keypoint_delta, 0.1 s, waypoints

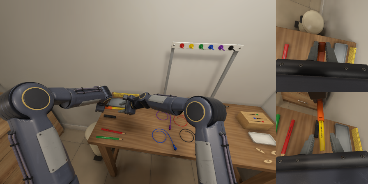R -113 569 540, -72 61 33, 6 -42 90, 40. L -253 571 550, -36 84 41, 6 -42 91, 18. Camera 709, 0 63 78, 100 0 0

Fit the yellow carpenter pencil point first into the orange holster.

R531478488500500499500500499 L501501502499508484501493516
